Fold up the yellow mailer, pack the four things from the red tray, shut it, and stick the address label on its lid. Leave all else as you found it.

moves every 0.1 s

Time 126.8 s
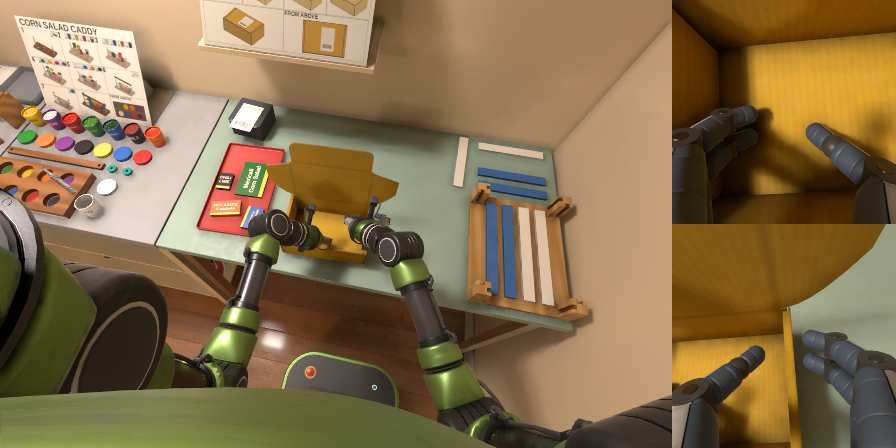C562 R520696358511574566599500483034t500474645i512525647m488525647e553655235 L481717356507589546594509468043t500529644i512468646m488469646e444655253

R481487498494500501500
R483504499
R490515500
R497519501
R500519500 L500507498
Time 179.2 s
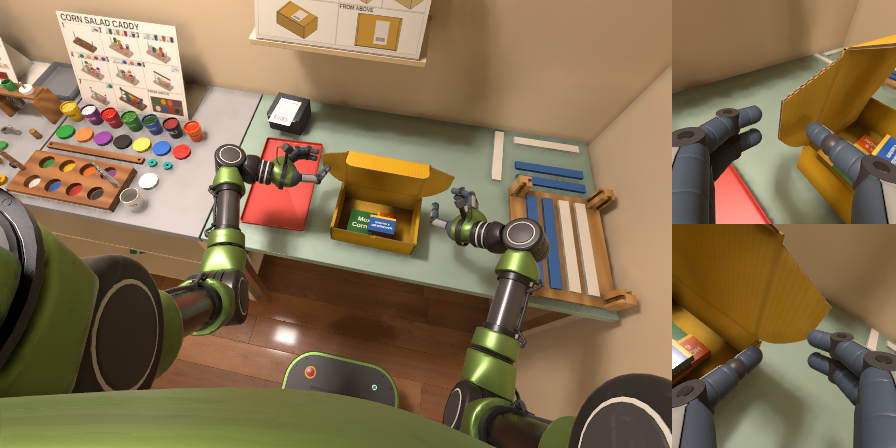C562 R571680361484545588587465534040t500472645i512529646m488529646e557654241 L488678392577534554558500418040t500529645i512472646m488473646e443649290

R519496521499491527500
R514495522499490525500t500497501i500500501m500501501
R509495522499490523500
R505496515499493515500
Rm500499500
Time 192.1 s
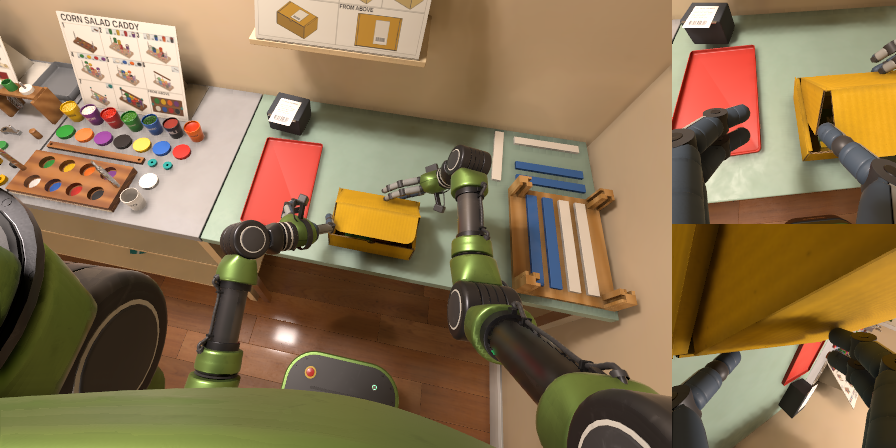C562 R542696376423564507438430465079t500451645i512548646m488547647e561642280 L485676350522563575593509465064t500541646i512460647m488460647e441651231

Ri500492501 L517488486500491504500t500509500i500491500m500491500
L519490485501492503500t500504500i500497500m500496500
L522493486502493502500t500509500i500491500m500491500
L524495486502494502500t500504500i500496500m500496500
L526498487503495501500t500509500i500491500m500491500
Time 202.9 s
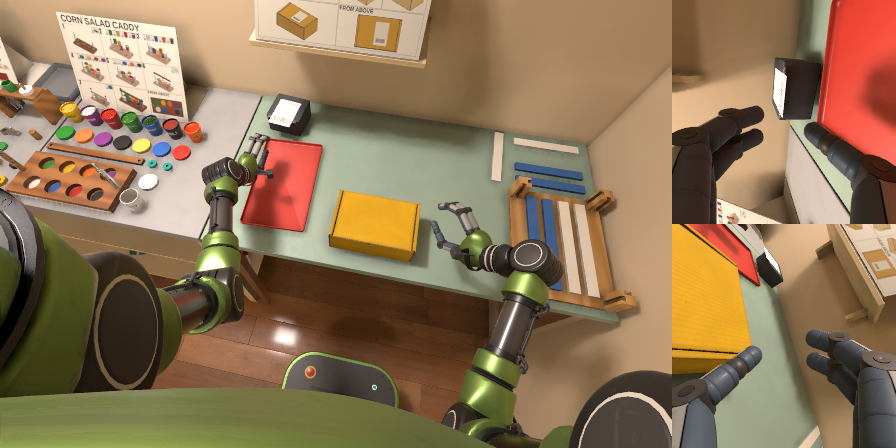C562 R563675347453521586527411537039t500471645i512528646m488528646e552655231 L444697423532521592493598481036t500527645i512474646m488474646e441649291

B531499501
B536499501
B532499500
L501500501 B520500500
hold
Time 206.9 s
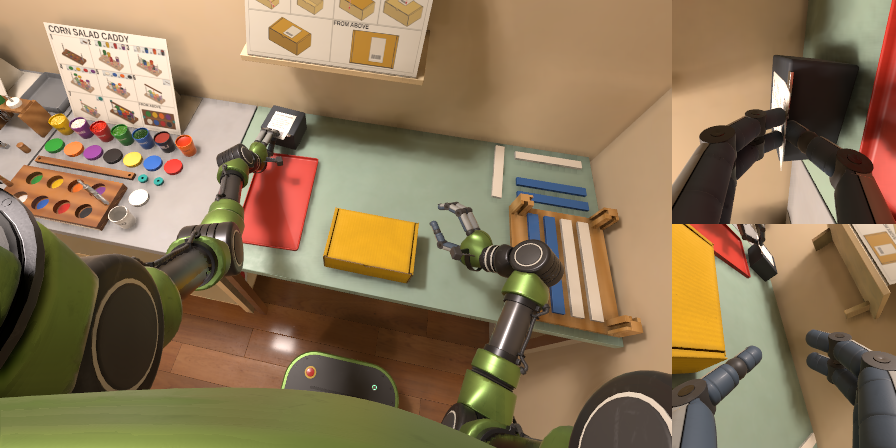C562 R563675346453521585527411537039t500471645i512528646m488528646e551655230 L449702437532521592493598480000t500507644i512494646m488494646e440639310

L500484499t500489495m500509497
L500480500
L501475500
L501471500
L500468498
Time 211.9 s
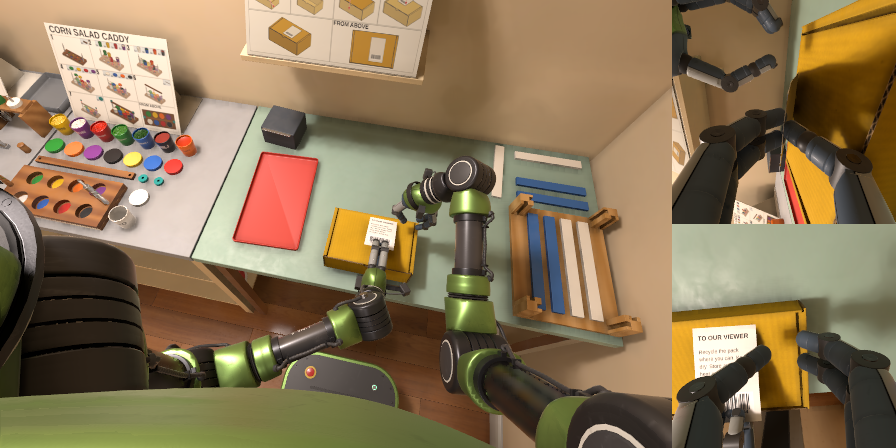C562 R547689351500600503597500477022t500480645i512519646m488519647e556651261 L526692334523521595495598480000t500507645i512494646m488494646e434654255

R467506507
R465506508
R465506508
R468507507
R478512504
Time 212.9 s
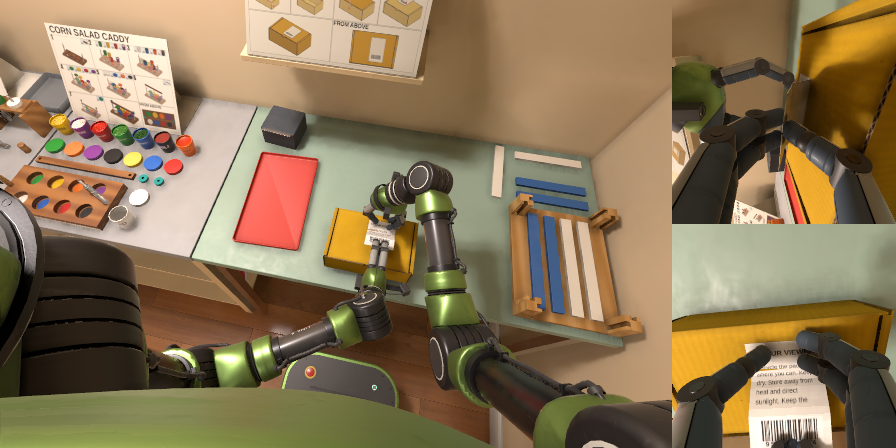C562 R531698356501600503597500477022t500480645i512519646m488519646e552650264 L526692335522521595495598480000t500507645i512494646m488494646e434654255

hold
hold
Lt500495498i500505498m500505498
Lt500501500i500501500m500501500
Rt500500501 Lt500502500i500498500m500499500
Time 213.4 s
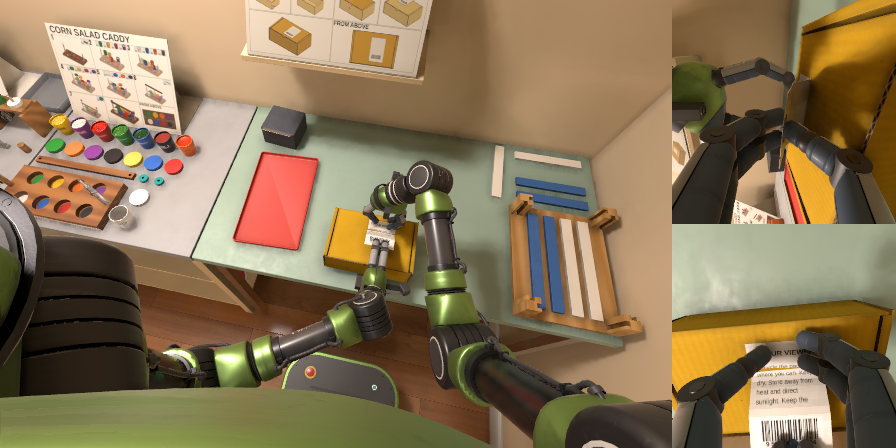C562 R531698356500600503597500477022t500480645i512519646m488519646e552650265 L526692335523521595495598480000t500508645i512494647m488494647e434654255

Lt500503500i500497500m500497500
Lt500504500i500496500m500496500
Lt500508500i500492500m500492500
Lt500510501
Rm500499501 Lt500510501
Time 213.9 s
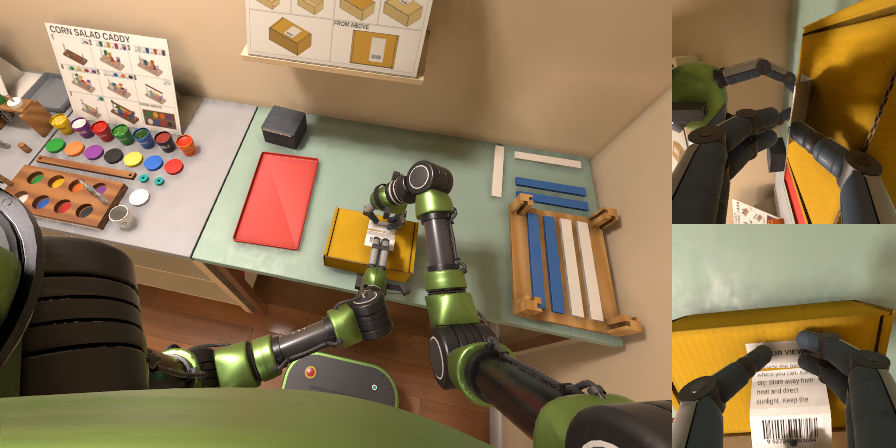C562 R531698356500600503597501477022t500480646i512519646m488520646e552650265 L527692335523521595495598480011t500514645i512486647m488486647e435654255

Lt500509501
Lt500508501
Rt500499500 Lm500499500
Lt500507501
Rm500498500 Lt500506501
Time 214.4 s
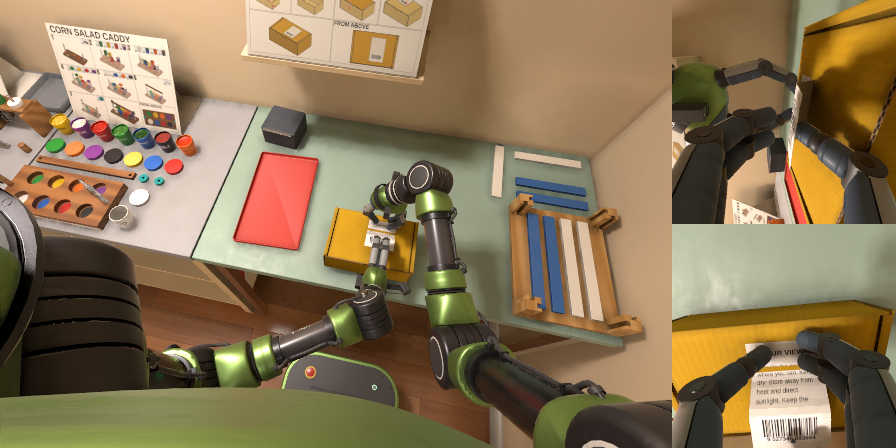C562 R531698356500600503597500477022t500480645i512519646m488519647e552650265 L527691335523521595495598479016t500518645i512485647m488485647e435654255

hold
hold
L497503491
L495503481
L494503474t500504501
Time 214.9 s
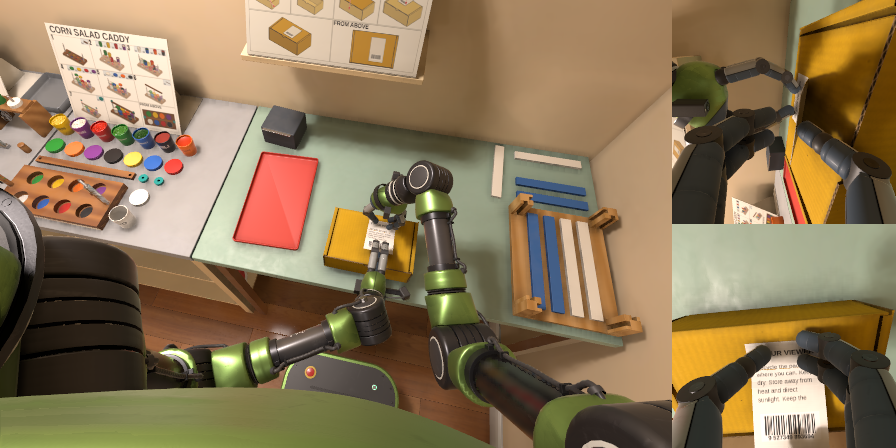C562 R531698356500600503597500477022t500480645i512519646m488519646e552650265 L525692331522521595495598479020t500522646i512485647m488484647e433654255

Rm500499501 L492500475500500500500t500504501i500498500m500498500
L480496490495500500500t500498500
L467492508489499501500t500498500i500496500m500496500
L455489521485499501500t500498499
R499503497t500500501 L451487524483499500500t500502499i500495500m500495500
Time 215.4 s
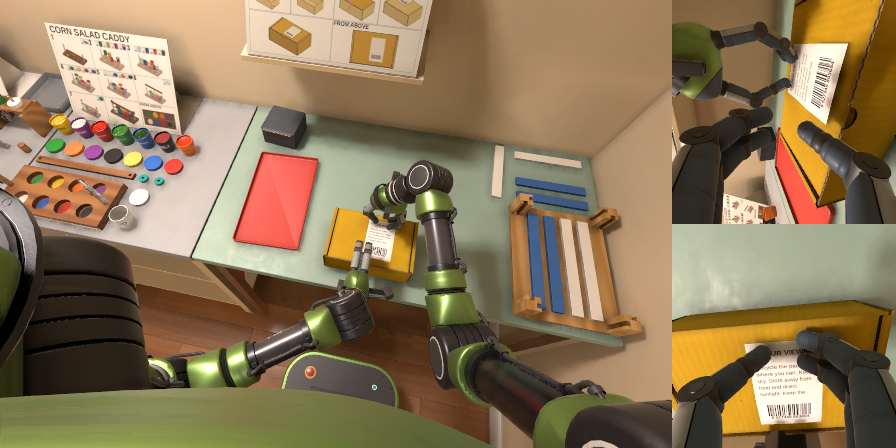C562 R531698356501600503597500477022t500480645i512519646m488519647e552650265 L513690331522534591494594466023t500521646i512481647m488481647e425652250

R498494492 L448486524484499498500
R497486484 L447485524485499497500t500503500i500496500m500496500
R495482473 L446485523486499495500t500504500i500496500m500496500
R493486466t500500499m500501499 L446485522488500494500t500504500i500496500m500496500
R495500473 L447486521490500492500t500505500i500495500m500495500
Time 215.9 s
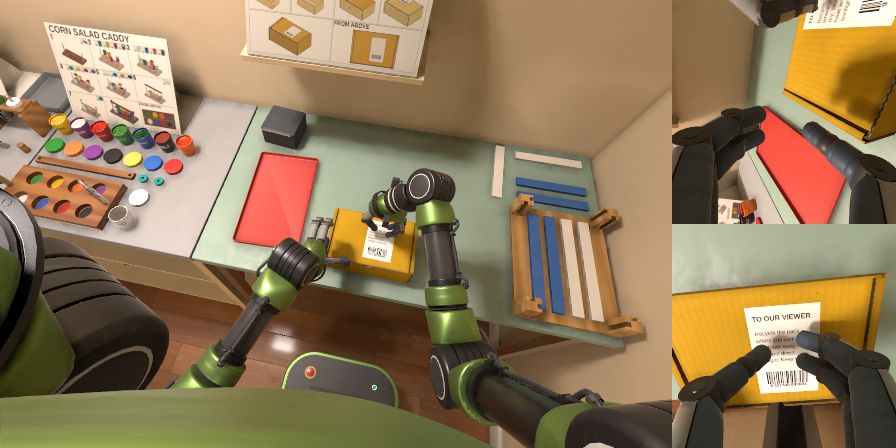C562 R529693346501600503597500477022t500480646i512519646m488518647e552652257 L490684342525553581500584446035t500526645i512475647m488475647e428650235

R498512486 L447486520491500491500
R500518496 L448487520493500490500t500504500i500495500m500495500
R500516500 L452489518495500490500t500503500m500497500
R500510500 L467493512498500493500
R500502498 L483496505
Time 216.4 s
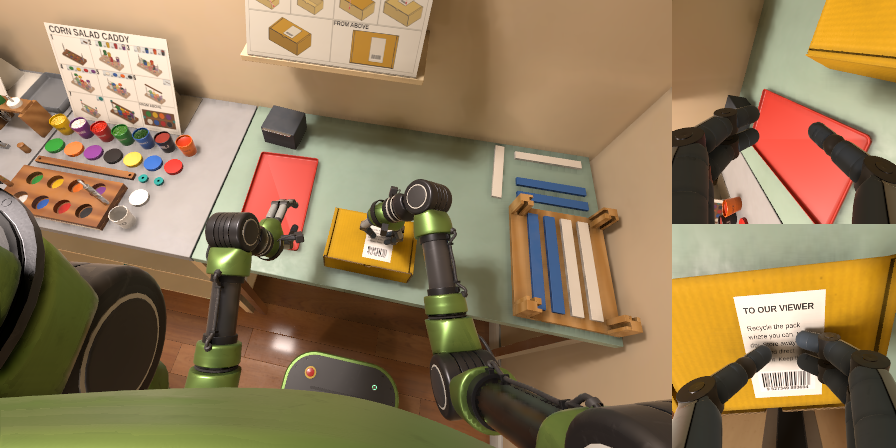C562 R529698345500600503597500477022t500480645i512519646m488519646e552653253 L470679350533556576511578438044t500531645i512470647m488470647e444651233

R499494492 L495498500500500499500
R497486486t500501500i500499500m500499500
R495485477t500500501i500500501m500500501
R494491471
R495501476 L500500498
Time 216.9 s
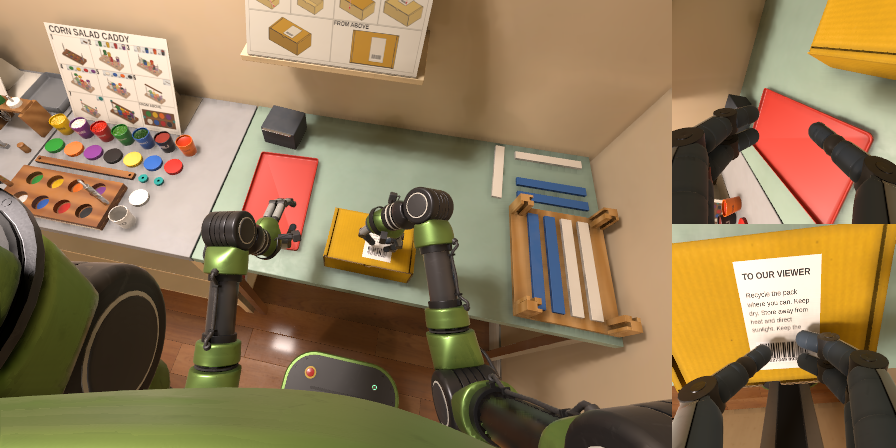C562 R527695337501600503597500477022t500480646i512519647m488519647e552654247 L470679350533556576511578438045t500531645i512469647m488470647e444651233

R498509487
R500513496i500500499m500500499
R500513500
R500508500
R500501499
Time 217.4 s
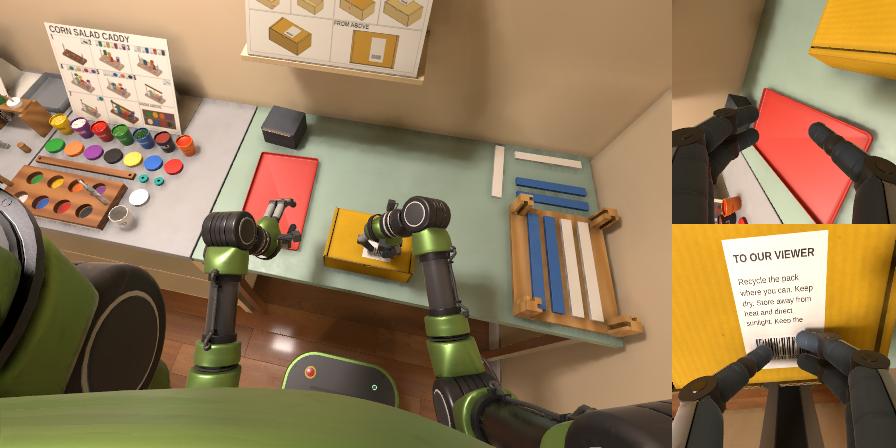C562 R526699335500600503597501477021t500481646i512519646m488519646e552654244 L470679350533556576511578438045t500531645i512469647m488470647e444651234

R502488498t500499500
R506475497501500499500t500496500i500503501m500503501
R518466492505500499500i500503500m500503500
R532466486508500498500t500496500i500504500m500504500
R544470480511500497500t500496500i500504500m500504500
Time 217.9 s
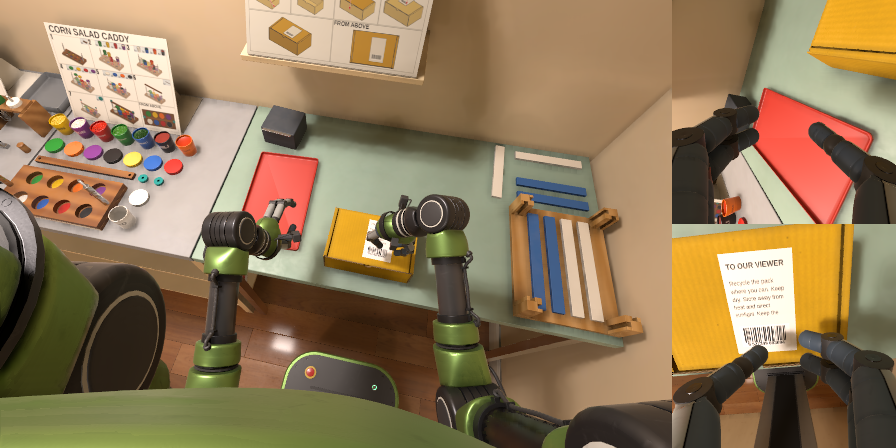C562 R534687332502600510597500477029t500476646i512522646m488522646e553655241 L470679349533556576511578438045t500531645i512469647m488470647e444651233

R550473477512500497500i500504500m500504500
R553475476513500497500t500495500i500505500m500505500
R552475477513500497500
R549477479512500497500t500495500i500505500m500505500
R543480481511500497500
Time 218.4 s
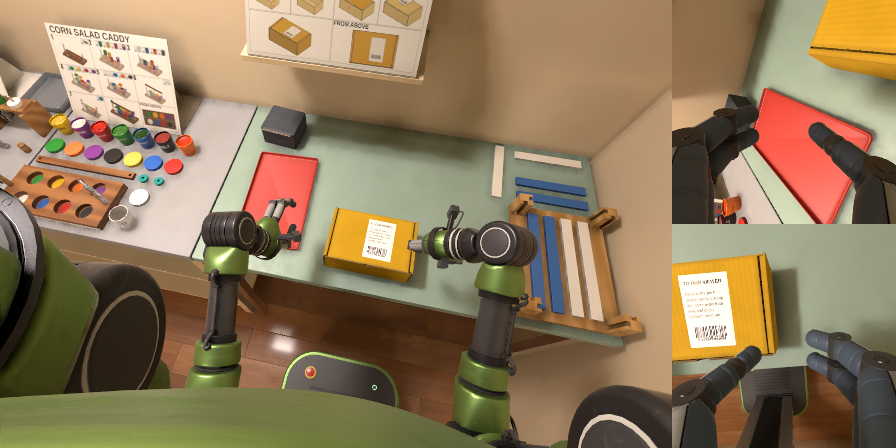C562 R556676323506596529597501477042t500470646i512529647m488529647e551654226 L470679350533556576511578438045t500531645i512469647m488470647e444651234

R529487487507500497500
hold
hold
hold
hold
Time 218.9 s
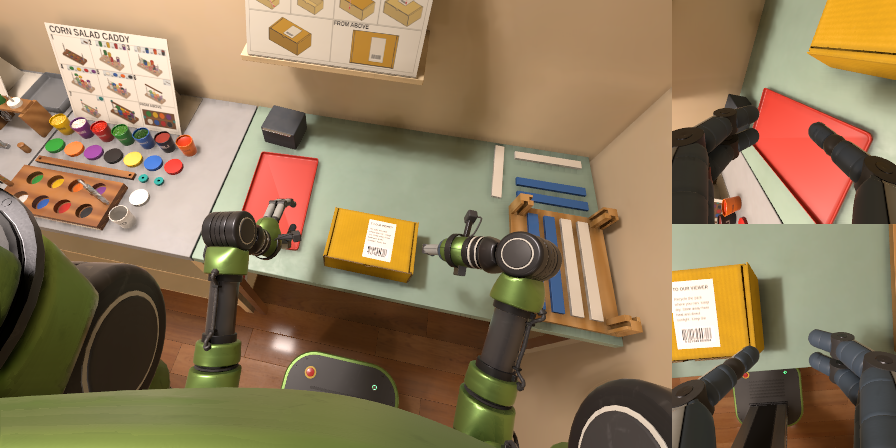C562 R562674321508594533597500477044t500468646i512530647m488530647e549654222 L470679350533556576511578438045t500531645i512469647m488470647e444651234

hold
hold
hold
hold
hold
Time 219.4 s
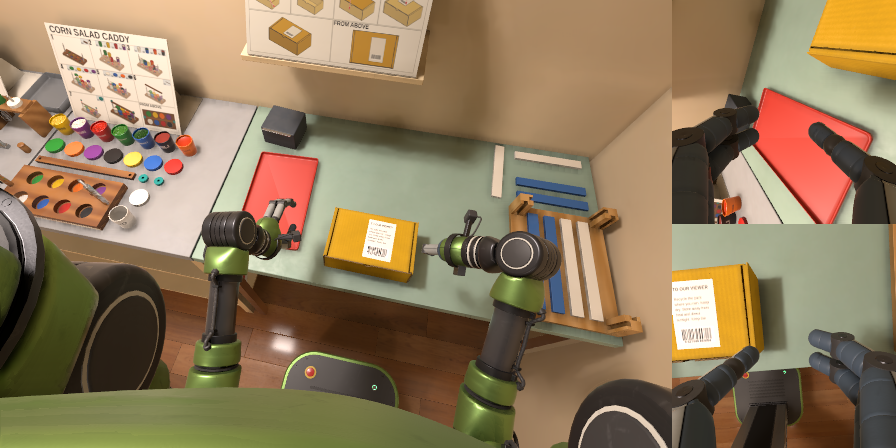C562 R562674321508594533597500477044t500468646i512530647m488530647e549654222 L470679350533556576511578438045t500531645i512469647m488470647e444651234

hold
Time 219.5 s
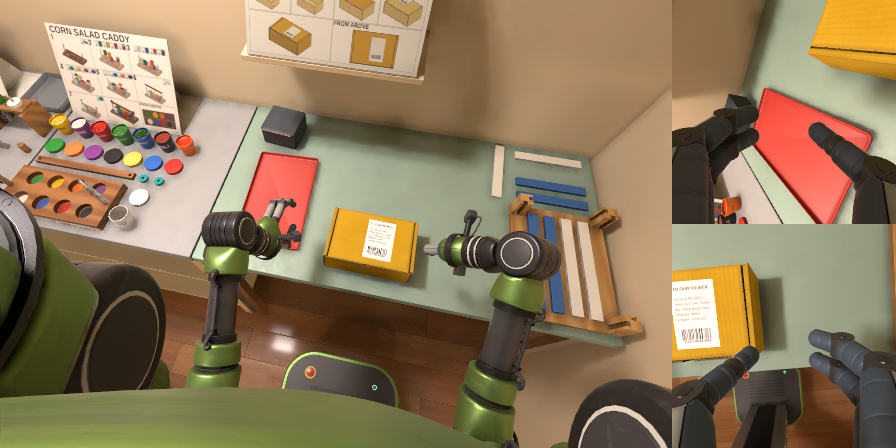C562 R562674321508594533597500477044t500468646i512530647m488530647e549654222 L470679350533556576511578438045t500531645i512469647m488470647e444651234

hold
hold
R500499499
done
